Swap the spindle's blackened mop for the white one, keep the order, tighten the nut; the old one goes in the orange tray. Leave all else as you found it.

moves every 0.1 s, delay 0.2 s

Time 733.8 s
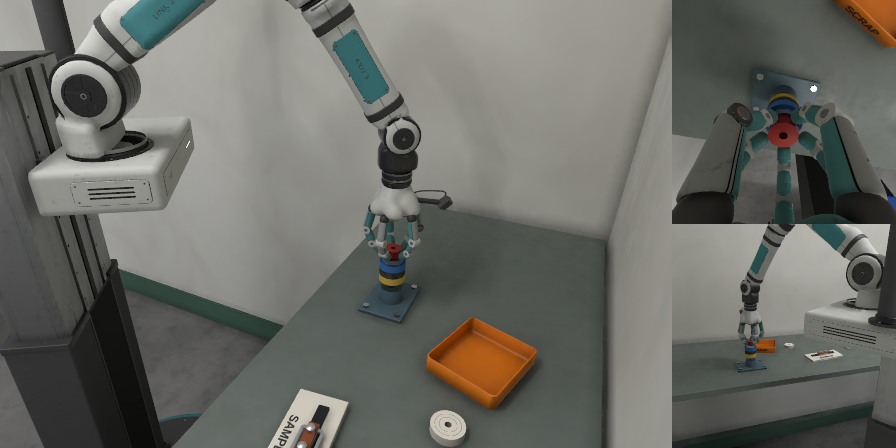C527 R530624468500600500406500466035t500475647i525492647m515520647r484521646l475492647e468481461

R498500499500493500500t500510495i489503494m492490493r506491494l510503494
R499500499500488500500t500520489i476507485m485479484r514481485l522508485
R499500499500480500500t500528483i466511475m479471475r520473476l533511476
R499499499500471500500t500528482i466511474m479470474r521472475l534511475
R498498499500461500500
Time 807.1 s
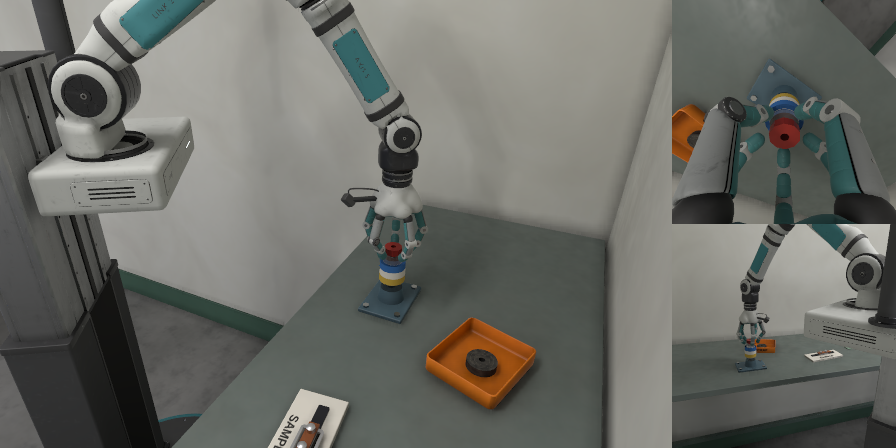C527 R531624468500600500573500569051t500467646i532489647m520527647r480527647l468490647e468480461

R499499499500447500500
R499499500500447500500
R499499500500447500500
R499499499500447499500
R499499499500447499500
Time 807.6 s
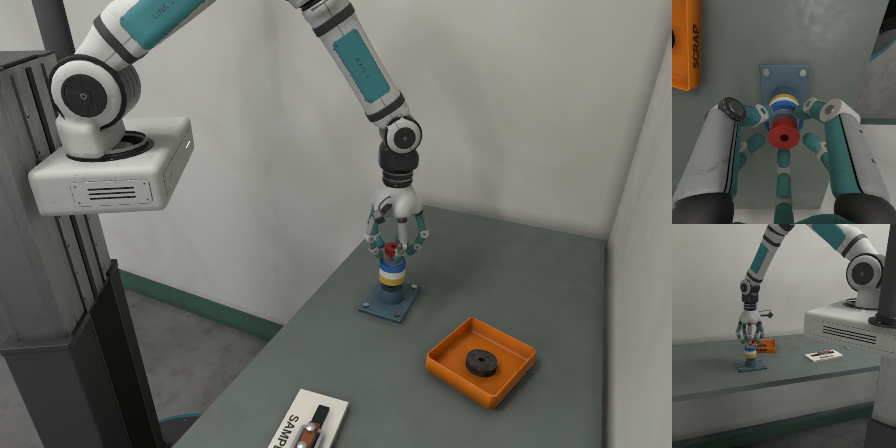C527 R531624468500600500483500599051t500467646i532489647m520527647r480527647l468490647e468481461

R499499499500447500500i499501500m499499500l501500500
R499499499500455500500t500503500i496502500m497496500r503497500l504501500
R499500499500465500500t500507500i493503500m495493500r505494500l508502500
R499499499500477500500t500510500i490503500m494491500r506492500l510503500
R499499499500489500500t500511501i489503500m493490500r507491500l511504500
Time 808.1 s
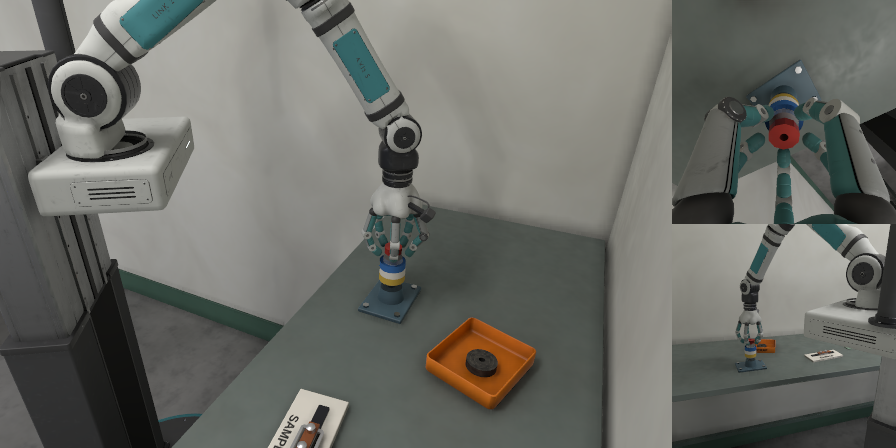C527 R531624468500600500406500534049t500467646i532490647m519526647r480527646l469490647e468480461

Ri494502500m496495500r503496500l506502500
R499499499500502500500t500499500m499499499r500500499l501500500
R499500499500507500500t500508495i488504493m492488492r507490493l513504493
R499500499500512500500t500518489i476508485m484477483r515479485l526508484
R499499499500520500500t500526484i466511475m478470474r521471476l535511474
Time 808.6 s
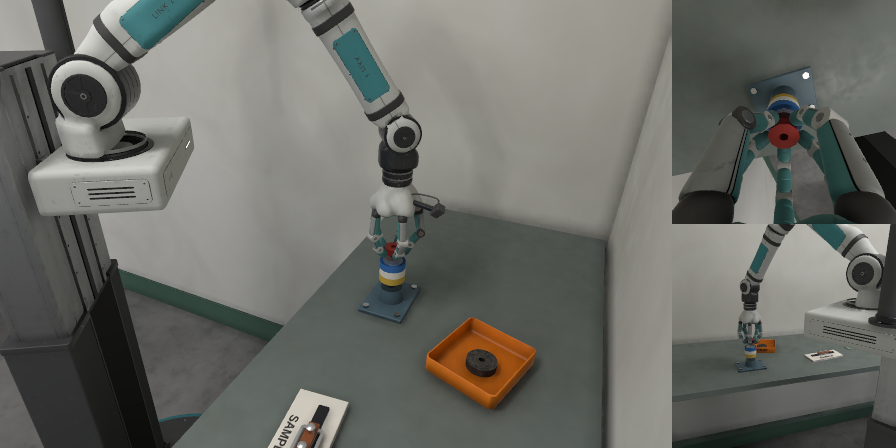C527 R531624468500600500401500514033t500476648i523493648m514520649r485521648l476492648e468480461

R499499499500529500500t500526483i466512474m476469472r521470475l536512473
R499498499500539500500l536511473
R499498499500547499500m475471473
R499498499500552499500r518469475l536509474
R499498499501553500500i466514474
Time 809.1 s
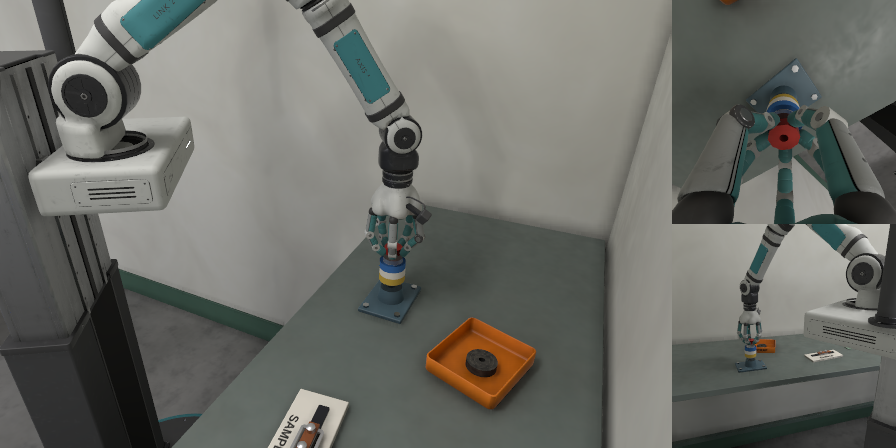C527 R531624468500600500417500556028t500478646i521492646m515517647r488519646l478494646e468481461

R499498499501553500500
R499498499500553500500
R499498499500553500500
R499498499500553500500i467514474m474471472l536508474
R499498499500553500500
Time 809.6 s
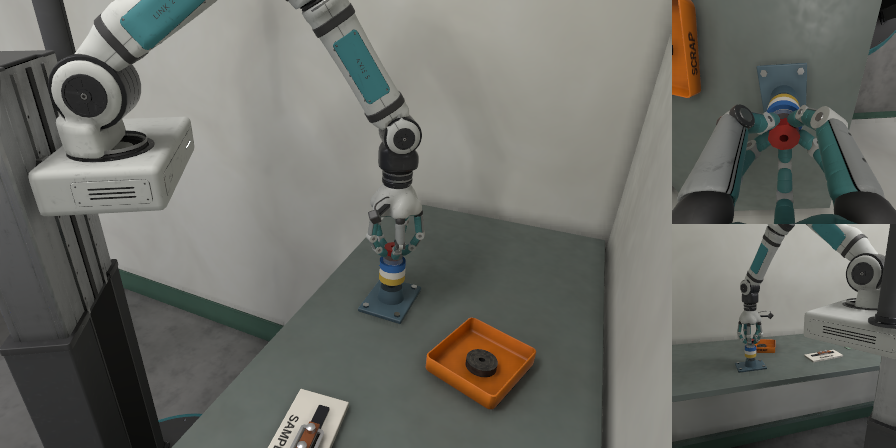C527 R531624468500600500500500600028t500478646i521492646m514517647r488519646l478494646e468481461

R499498499500553500500
R499498499500553500500
R499498499500553500500
R499498499500553500500
R499498498500553500500
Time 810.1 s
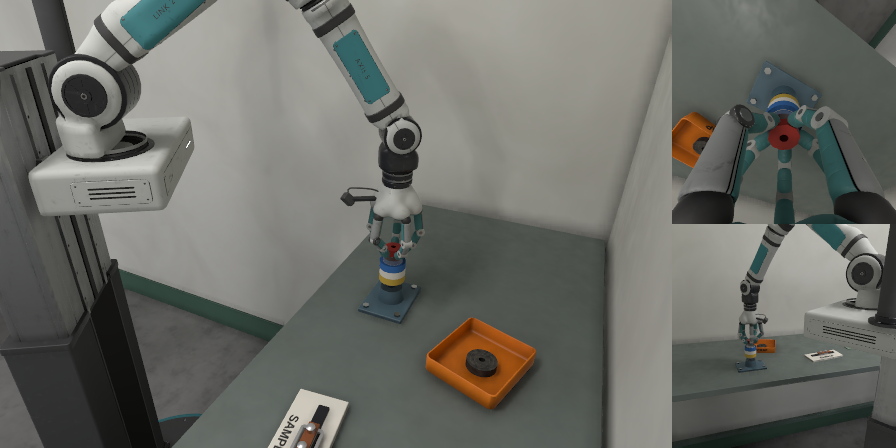C527 R531624468500600500578500562028t500478646i521493646m514518647r488519646l478494646e468481461

R499498498500553500500
R499498499500553500500i467515475m474472473r518469476l536507474
R499498499500553500500
R499498498500553500500
R499498498500553500500
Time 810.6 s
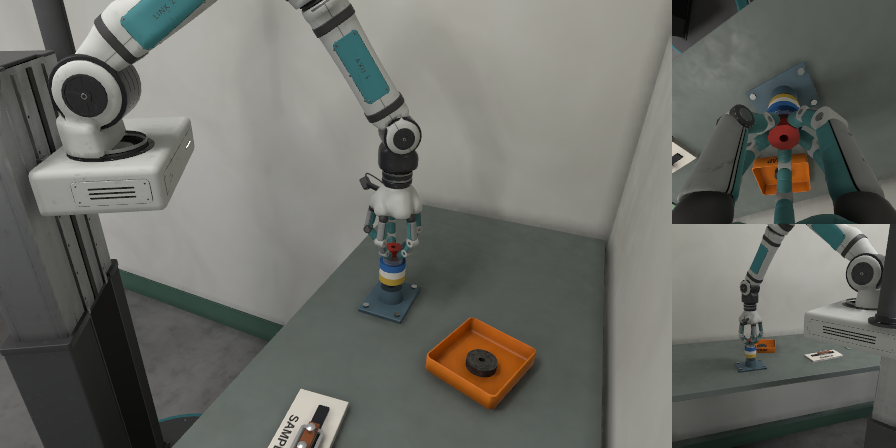C527 R531624468500600500591500459028t500478646i521493646m514518647r487519646l479494646e468481461

R499498498500553500500
R499498498500553500500
R499498498500553500500
R499498499501553500500
R499498499501553500500
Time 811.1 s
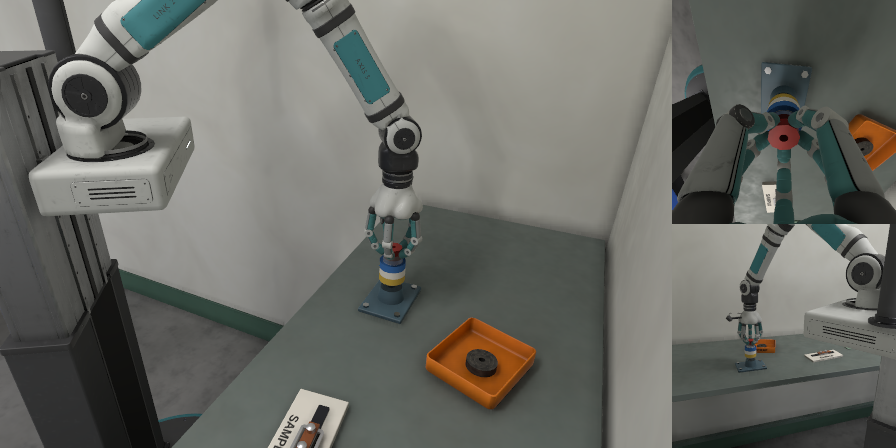C527 R531624468500600500516500401028t500478646i521493646m513518647r487518646l479493646e469481461

R499498499500553500500
R499498499500553500500
R499498499500553500500
R499498499500543500500
R499498499500523499500l536510474
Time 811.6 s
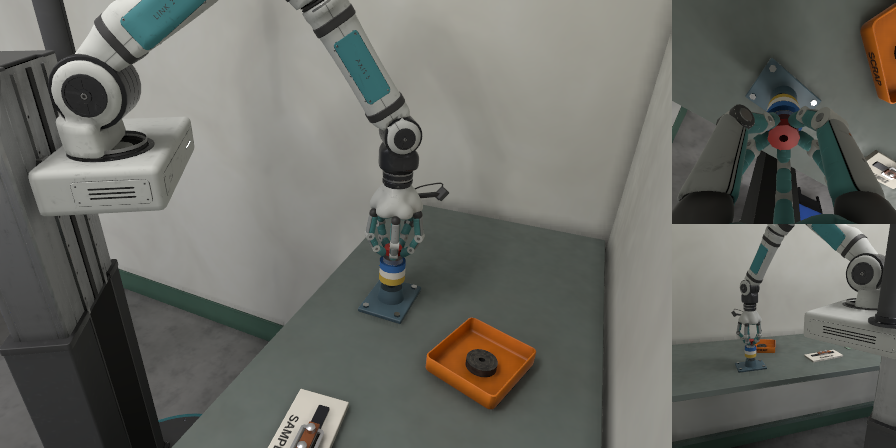C527 R531624468500600500426500433028t500478646i521494646m513518647r486518646l479493646e469481461

hold
hold
hold
hold
hold
R498497499
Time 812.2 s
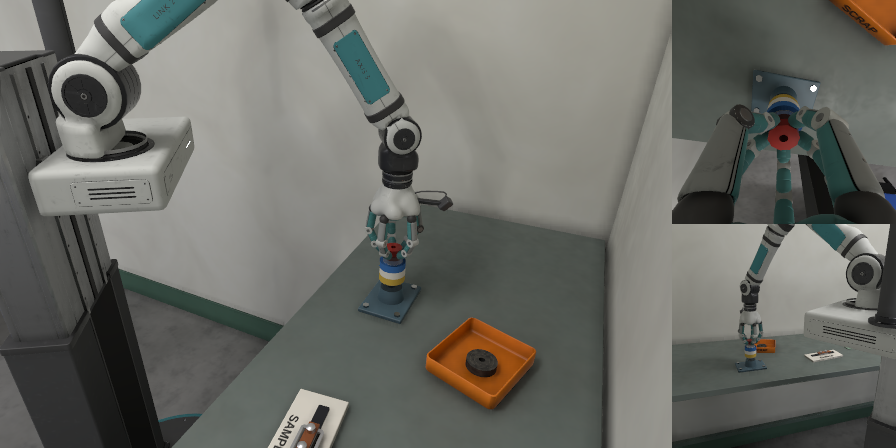C527 R531624468500600500406500467028t500478646i521494646m512518647r486518646l478493646e469481461

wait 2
R499497499500498500500t500515492i480508488m485482487r512482488l522506487
R499497499500495500500t500501499i498501499m498498499r501498499l502501499
R498497499500490500500t500499500i501500500m501500500r500501500l499500500
R498498500500484500500
R499498500500469500500t500500499i500500499m500500499r500500499
R499499499500455500500i500500499m500500499l500501499
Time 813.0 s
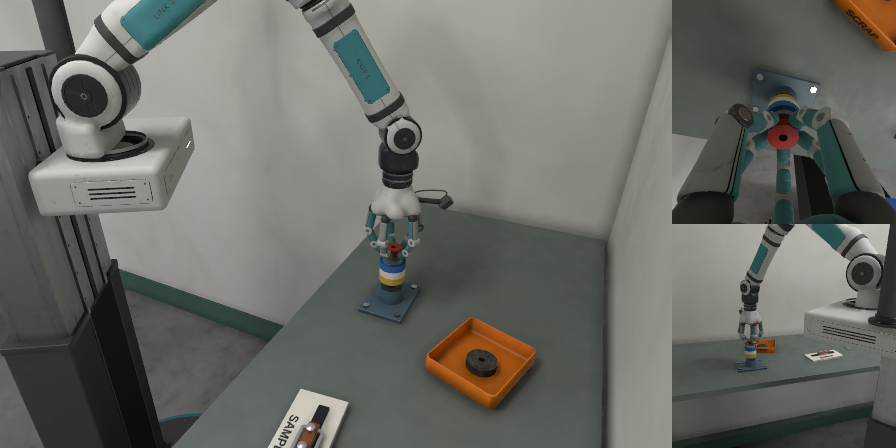C527 R531624468500600500408500460032t500476646i522493647m513519647r485520646l476491647e468481461

R499499499500448500500t500497499i503498499m502503499r498503499l497499499
R499499499500447500500t500491500i509496499m506508499r496507500l491497499
R499499499500447500500t500490501i508496500m505507500r496507501l492498500
R499499499500447500500t500494501i506498501
R499499499500447500500
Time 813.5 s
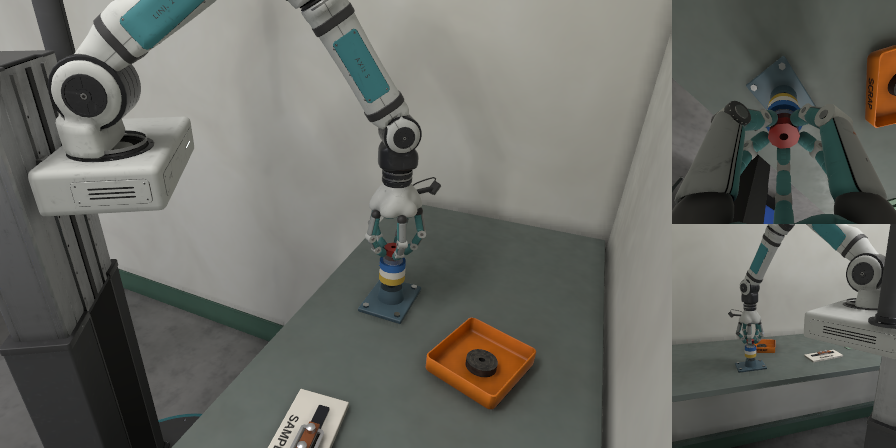C527 R531624468500600499465500406039t500472645i526492646m516522646r483522645l474491646e468480461

R499499499500447500500
R499499499500447500500
R499499499500447500500
R499499499500447500500
R499499499500448501500
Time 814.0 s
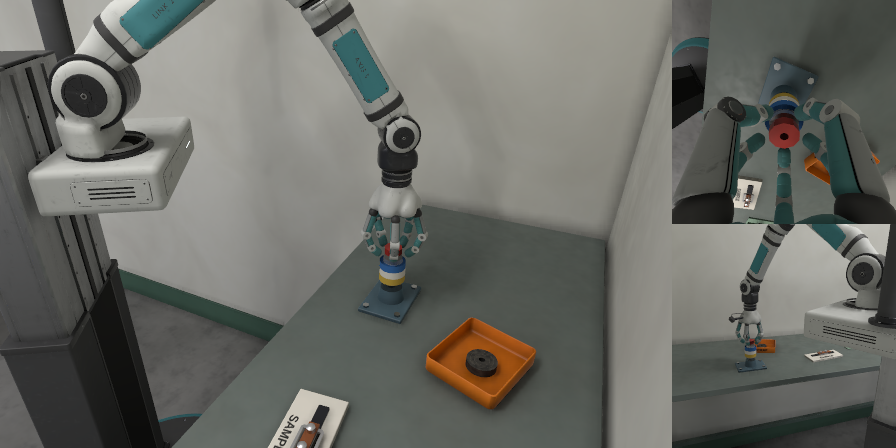C527 R531624468501600500560499420050t500466646i532490647m519527646r481527646l468490646e468480461

R499499499500448501500
R499500499500447500500
R499499499500447500500
R499499499500447500500
R500499499500447500500
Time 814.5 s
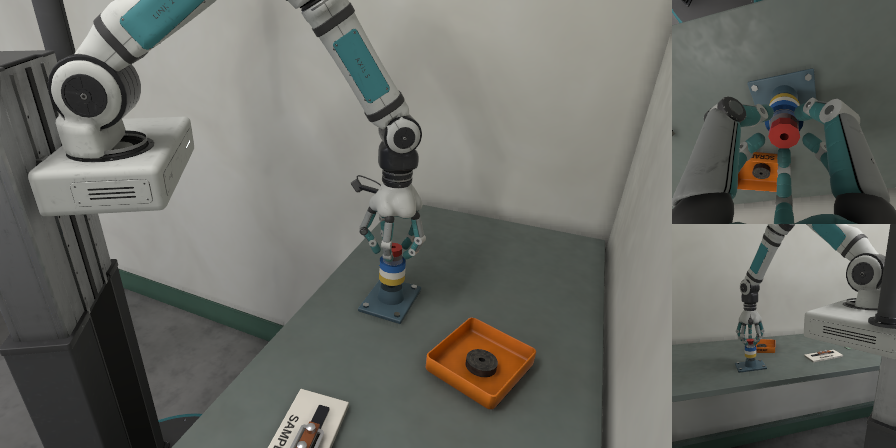C527 R531624468500600500600500506050t500466646i532490647m519527646r481527646l468490646e468480461

R499499499500447500500
R499499499500447500500
R499499499500447500500
R499499499500447500500
R499499499500447500500
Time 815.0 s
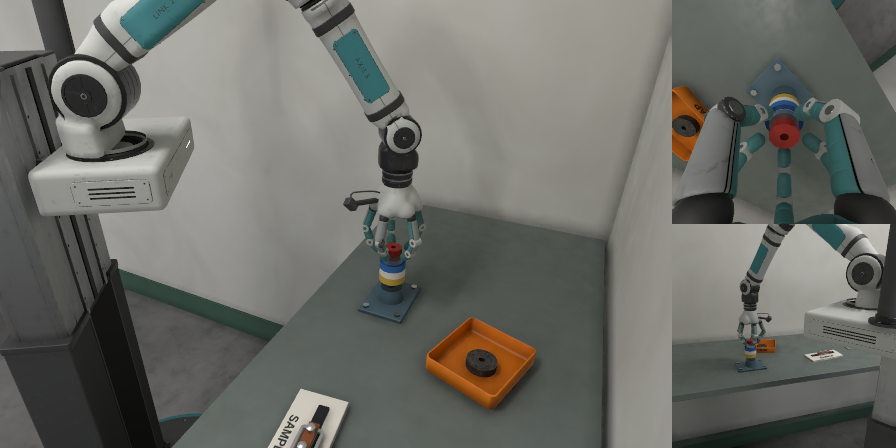C527 R531624468500600500549500587050t500466646i532490647m519527646r481527646l468490646e468480461

R499499499500447500500
R499499499500447500500
R499499499500448500500
R499499500500448500500
R499499500500447500500i499500500r500499500
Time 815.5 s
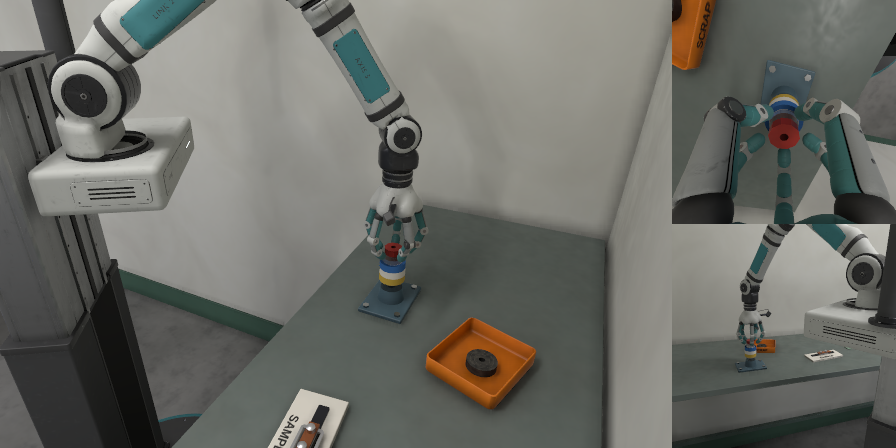C527 R531624468500600500454500589050t500466646i532490647m519527646r481527646l468490646e468481461

R499499499500454500500t500504500i496501500m498497500r502497500l503501500
R499499499500465500500t500507500i493502500m496494500r504494500l507502500
R499499499500478500500t500510500i490503500m494491500r506492500l510503500
R499499499501489500500t500511500i489504500m493490500r507491500l511503500
Rt500503500i497501499m499498499r502498499l502501499
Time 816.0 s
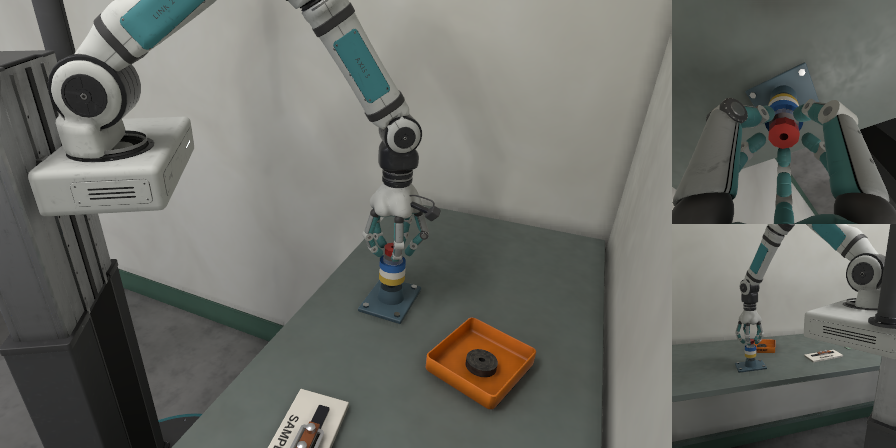C527 R531624468500600500403500522045t500469646i529491647m518525647r482525647l470490646e468481461

R499499499500502499500t500508496i488504494m493490494r507490494l511504494
R499500499500507499500t500517489i475508483m485479483r516479483l524508484
R499499499500512500500t500525483i466511474m479471474r521471474l534511475
R499498499500520500500t500524485i467511476m480472476r520472476l532510477
R499498499500529500500
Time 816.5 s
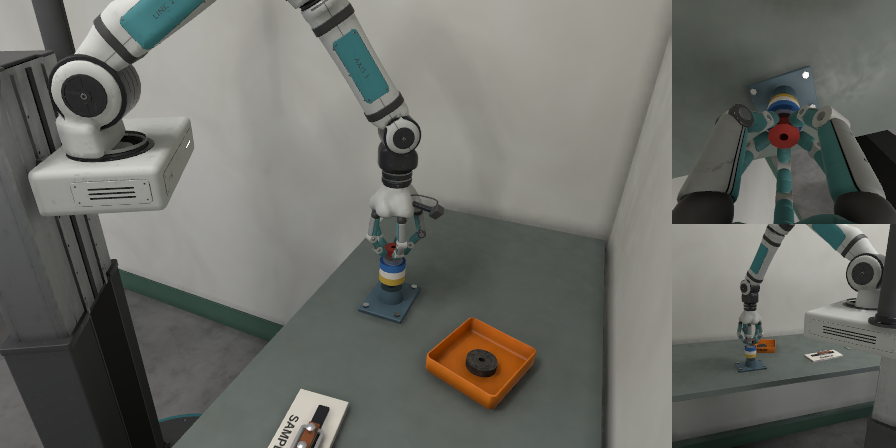C527 R531624468500600500401500517030t500477646i522493646m513518646r487519646l478493645e468480461

R499497499500539500500m479474477l531508478
R499497499500547500500r518472477
R499498499500551500500
R499498499500553500500
R499498499501553500500
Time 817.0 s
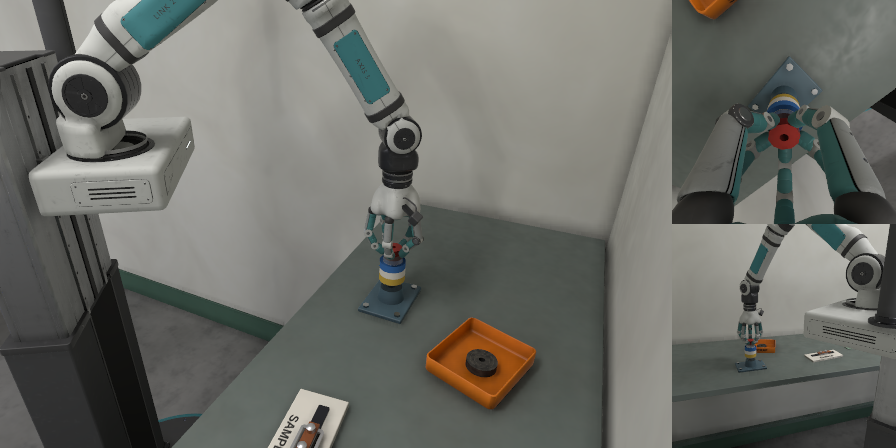C527 R531624468500600500429500570028t500478645i521492645m514517645r488519645l479494645e468481461

R499498499501553500500
R499498499500553500500i468512477l532507478
R499498499500553500500
R499498499500553500500
R499498499500553500500
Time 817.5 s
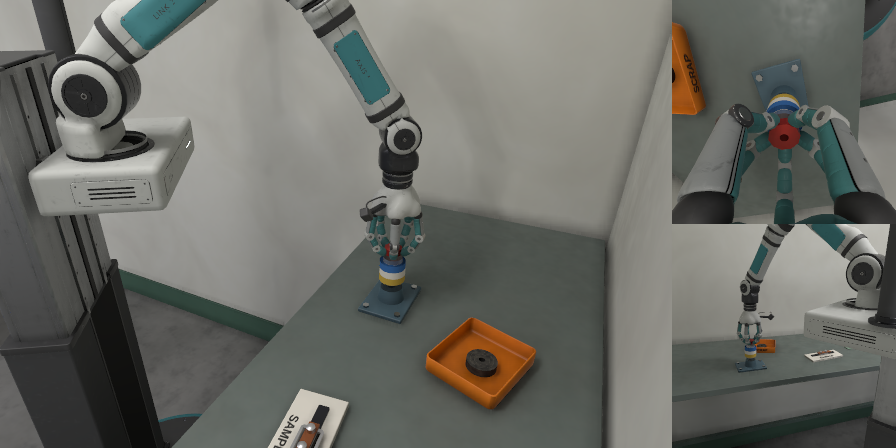C527 R531624468500600500510500599028t500478645i521493645m514518645r488519645l479494645e469481461

R499498499500553500500i468513476r517471477
R499498499500553500500
R499498499500553500500
R499498499500553499500
R499498499500553499500
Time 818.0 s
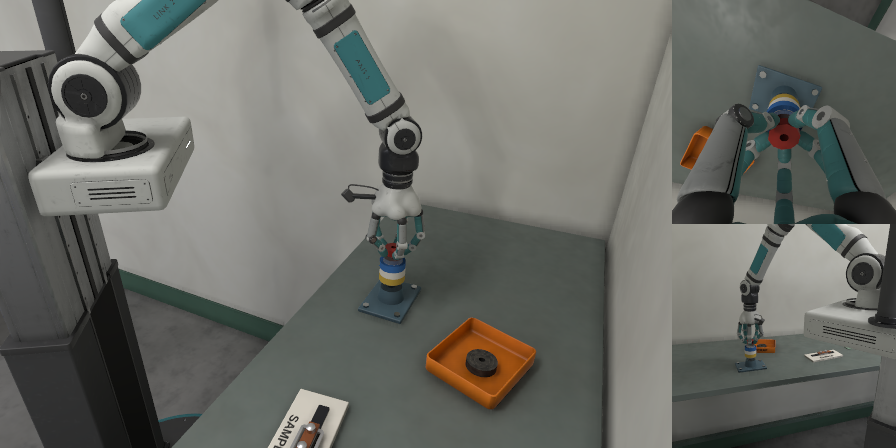C527 R531625468500600500593500537028t500478645i521493645m513518645r488518645l479494645e469481461

R499498499500553500500
R499498499501553500500
R499498499500553500500
R499498499500553500500
R499498499500553500500
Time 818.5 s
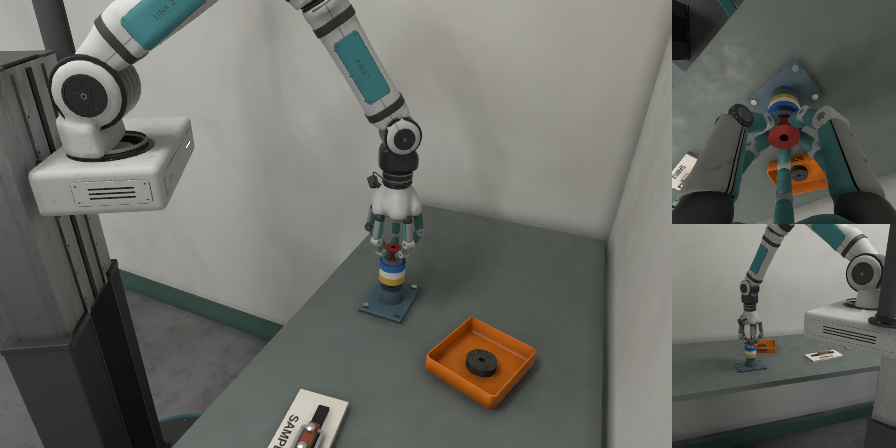C527 R531625468500600500582500442028t500478645i521493645m513518645r487518645l479493645e469481461

R499497499500553499500
R499498499500553499500
R499498499500553500500
R499497499500553500500m479474477l531507478
R499498499500553500500
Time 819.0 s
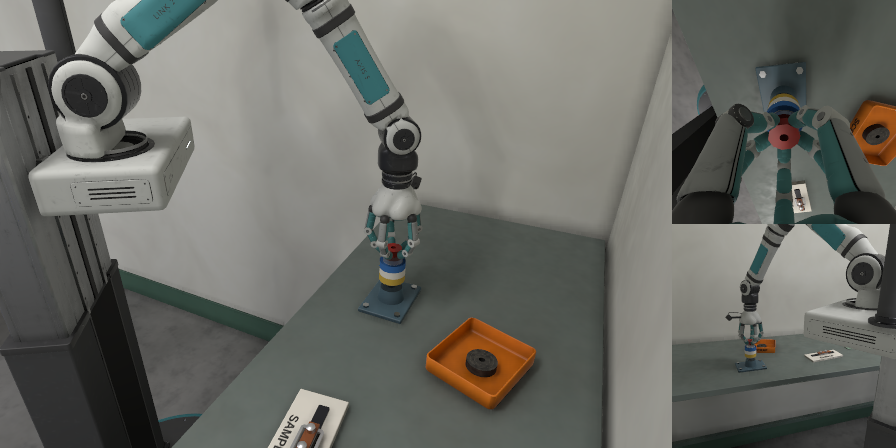C527 R531625468500600500496500400028t500478645i521493645m513518645r487518645l479493645e469481461

R499498499500553500500
R499497499500553500500
R499498499500543500500
R499498499500523500500
hold
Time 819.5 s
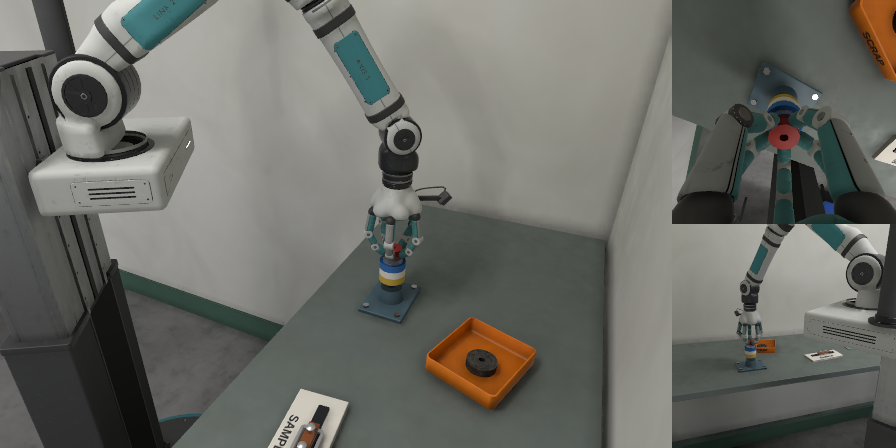C527 R531625468500600500414500449028t500478645i521493645m513518645r487518645l479493645e469481461

hold
R499497499500498500500t500519489i474510483m482479483r515476483l526506484
R499497499500495500500t500508496i489504495m493491495r506490495l511502495
R499498499500490500500t500499500i500499500m500499500r501500500l500501500
R499498499500483500500m501500500r500501500l500500499
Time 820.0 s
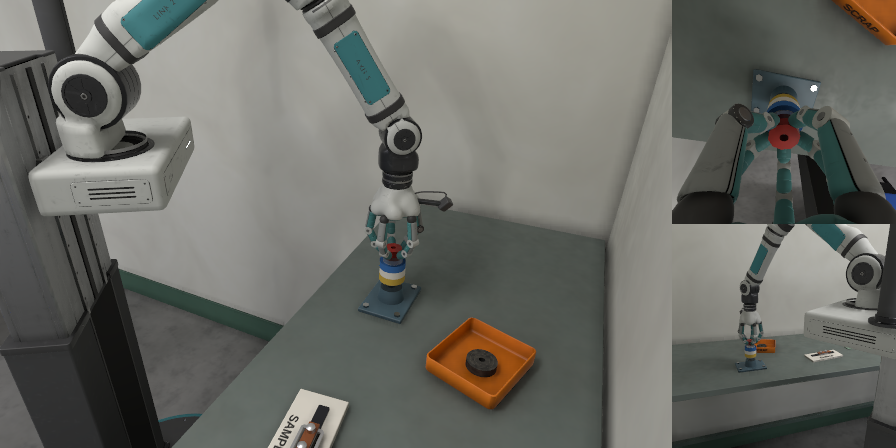C527 R531625468500600500406500466028t500478645i521494645m513518645r487518645l479493645e469481461

R499498499500469500500i500500499l500500499
R499499499500455500500t500500499i500500499m500500499r500500499l500500499
R499499499500448500500t500498499i502500499m501501499r499501499l499500499
R499499499501447500500t500493500i507497500m505505499r496506499l494498500
R499499499501447500500t500491501i509497500m506507500r495508500l492498501
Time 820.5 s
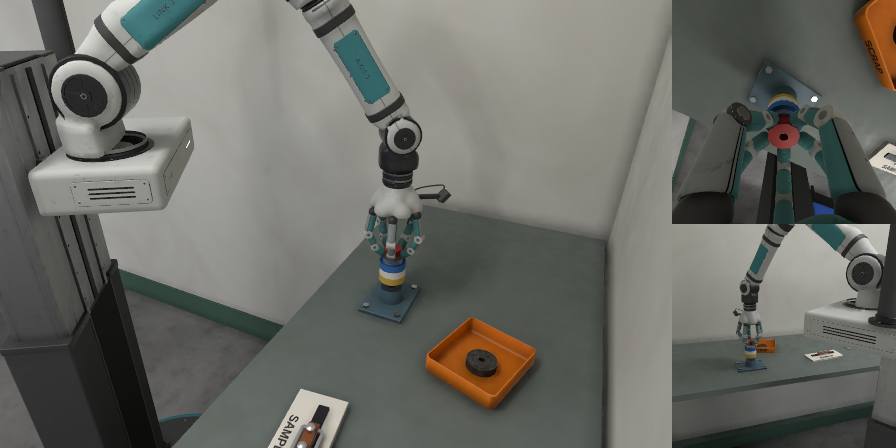C527 R531624468500600500431500427033t500475646i523493646m514520646r485520646l476492645e469481461

R499499499500447500500t500493501i507497501m505506501
R499499499500447500500t500497501r498503501
R499499499500447500500m501501501
R499499499500447500500r500500501
R499499499500447500500l500500501
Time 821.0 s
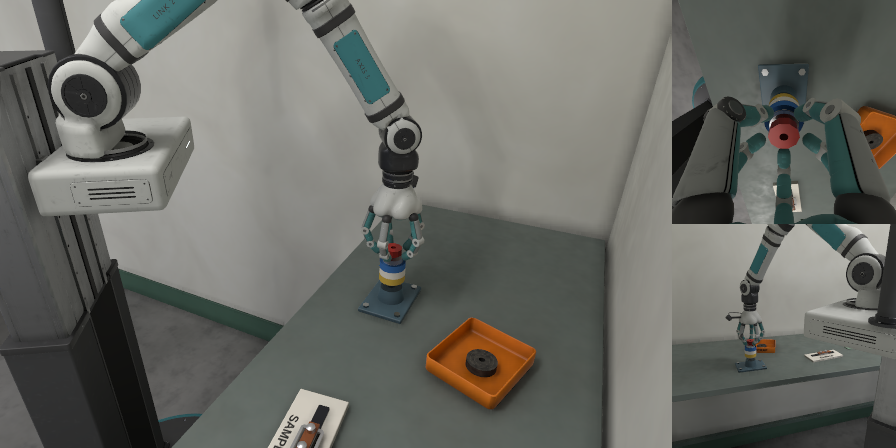C527 R531624468500600500514500401050t500467646i531490646m519526646r480527646l469490646e469481461

R499499499500448500500
R499499499500448500500
R499499499500447500500
R499499499500447500500
R499499499500447500500
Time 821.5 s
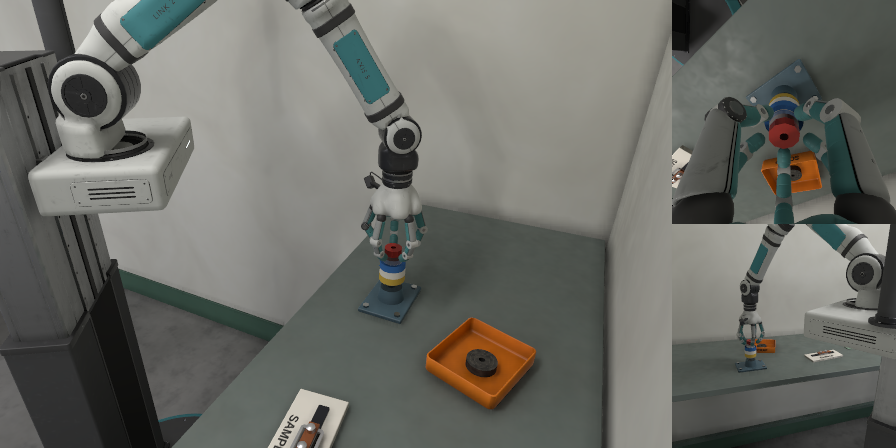C527 R531624468500600500594500466051t500466646i532490646m520527646r480527647l468490647e468481461

R499499499500447500500
R499499499500447500500
R499499499500447500500
R499499499500447500500
R499499499500447500500
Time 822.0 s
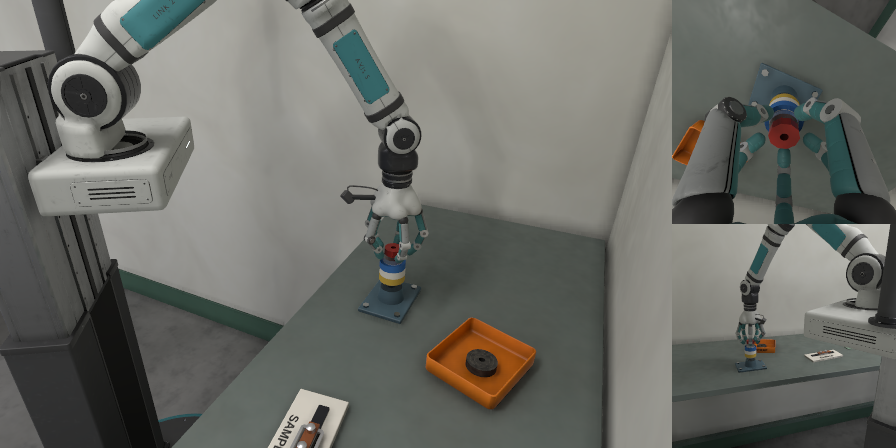C527 R531624468500600500585500553051t500466646i532490646m520527646r480527647l468490647e468481461

R499499499500447500500
R499499499500448500500
R499499499500448500500
R499499499500447500500
R499499499500447500500
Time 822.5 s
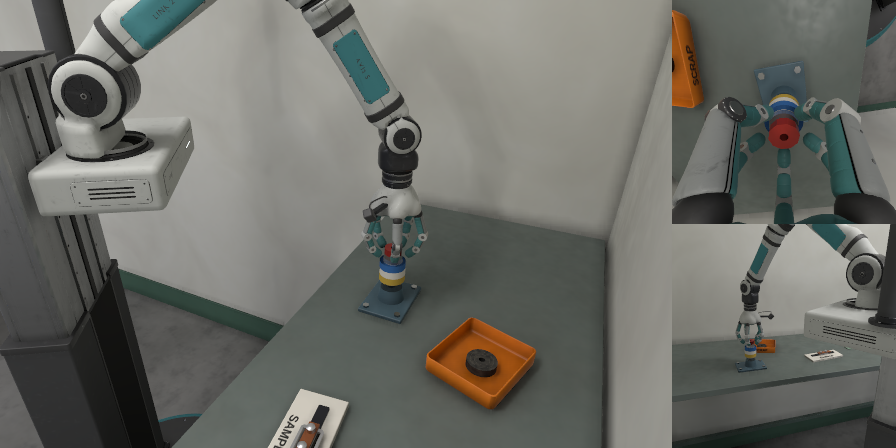C527 R531624468500600500492500600051t500466646i532490646m520527646r480527647l468490647e468481461

R499499499500447500500
R499499499500447500500l501500500
R499499499500455500500t500504500i497501500m498497500r502497500l505501500
R499499500500465499500t500507500i494502500m496495500r504494500l508502500
R499499500500477499500t500510500i491503500m494492500r506491500l510503500
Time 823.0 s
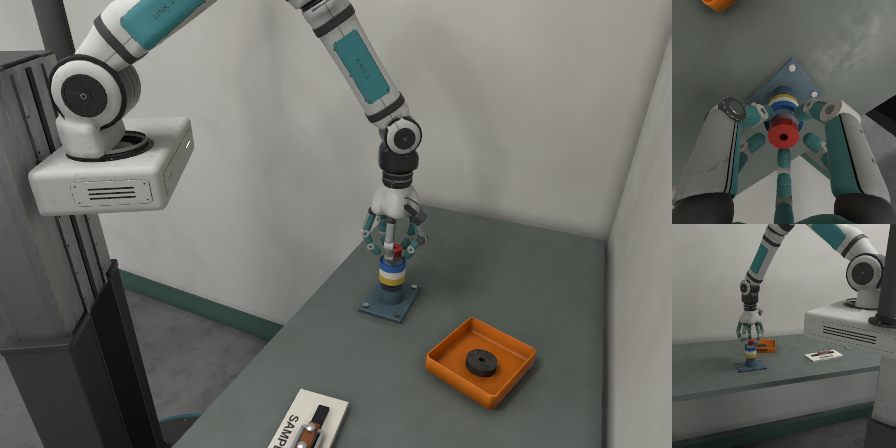C527 R531624468500600500412500548051t500466646i532490646m520527646r480527647l469490647e469481461

R499499499500489500500t500511500i489503500m493491500r507490500l511504499
Rt500505500i490503500m494492500r505494500l506502499
R499500498500502500500t500499500i496502500m499499500r501499500l501500499
R499500499500507500500t500508496i491503495m493491494r507490494l512504494
R499500499501512500500t500519490i478508486m485480485r516478484l527508484
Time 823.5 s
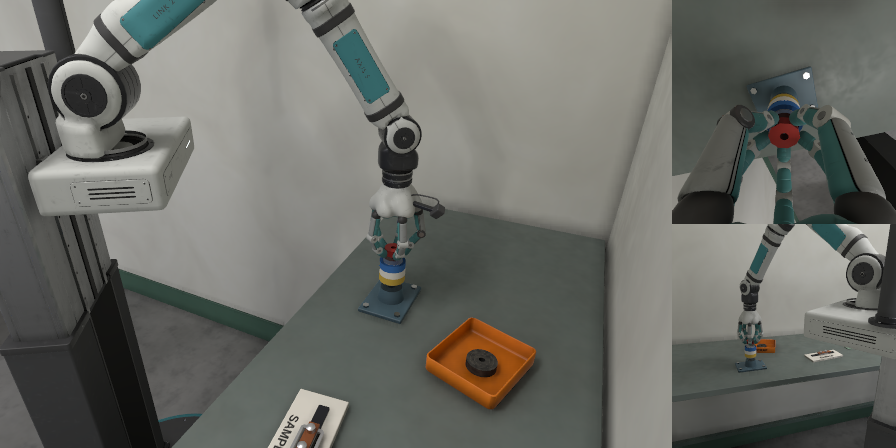C527 R531624468500600500401500512032t500476647i523492647m514520648r486520648l477493648e468481461

R499500499501520500500t500525486i471510479m481474479r520473478l533510478
R499499499500529500500t500520489i476508484m484479484r516477483l528509483
R499499499500539500500
R499499499500548500500t500518490l527509483
R499499499500552500500t500520489i475508484m484477483r517476482l528509482
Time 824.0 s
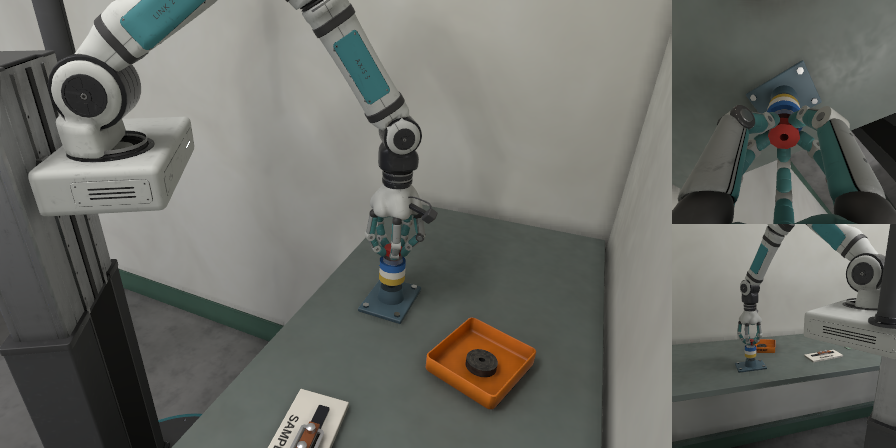C527 R531624468500600500409500541029t500478646i521493646m513519646r486518647l479493647e469481461

R499499499500553500500t500522487i472508481m483474480r520474478l532510478
R499499499500553500500t500526484i467510476m480471475r522470473l536512473
R499499499500553500500
R499499499500553500500
R499499499500553500500
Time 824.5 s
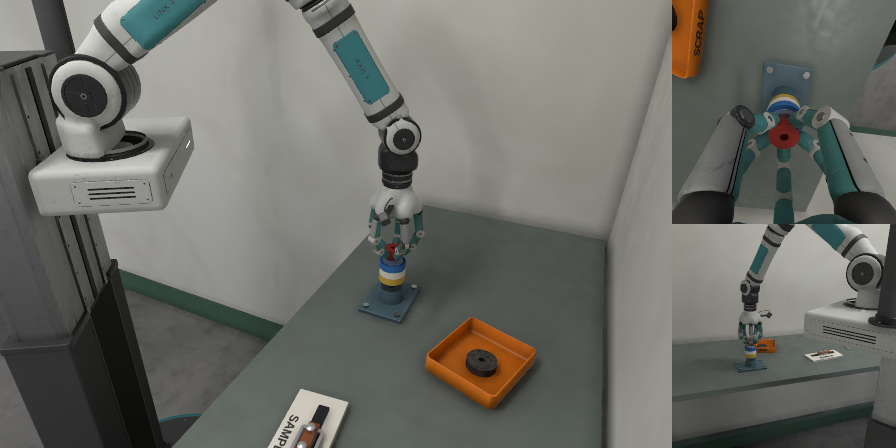C527 R531624468500600500471500596029t500478646i521493646m513518646r487518646l479493647e469481461

R499499499501553500500
R499499499501553500500
R499499499500553500500
R499499499500553500500
R499499499501553500500
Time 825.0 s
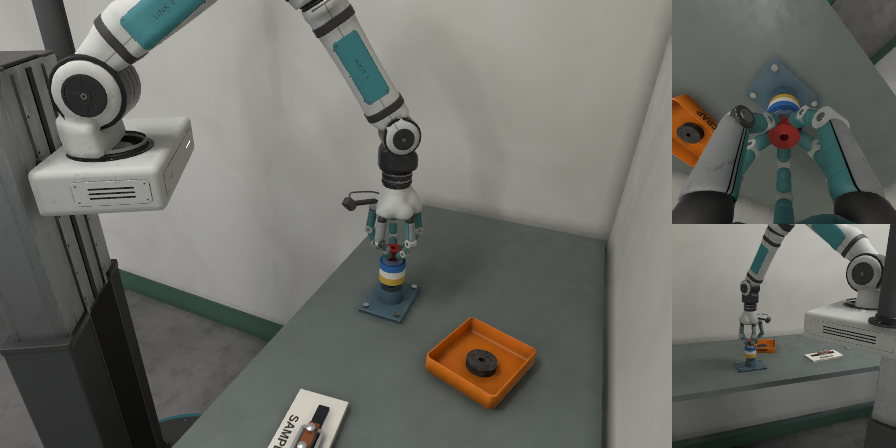C527 R531625468500600500564500577028t500478646i521493646m513518646r487518646l479493646e469481461

R499499499501553500500
R499499499500553500500
R499499499500553500500
R499499499500553500500
R499499499500553499500
